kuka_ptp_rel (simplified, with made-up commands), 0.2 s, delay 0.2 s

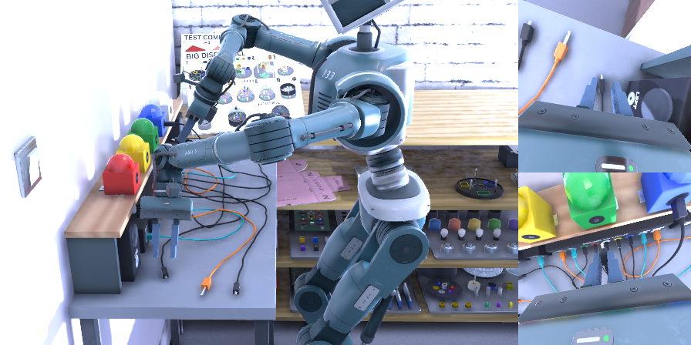R joints 108 16 -101 102 -105 79 -90, 499 -3 190, 51 -1 -86, -2 -100 0, 12. L joints 97 48 -116 91 71 -88 139, 502 380 57, 4 50 -86, 100 3 7, 27. Torso joints 399. Base. Camera 271 1647 780, 1 -92 -39, -100 -1 -1

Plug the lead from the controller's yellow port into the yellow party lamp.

R: PTP_REL {A1 -0.29, A2 -0.26, A3 -0.02, A4 -2.11, A5 0.11, A6 -0.52, A7 -1.76}
R: GRIP(0.0)
L: PTP_REL {A1 -0.02, A2 -0.03, A3 0.00, A4 -0.06, A5 0.01, A6 0.02, A7 -0.03}
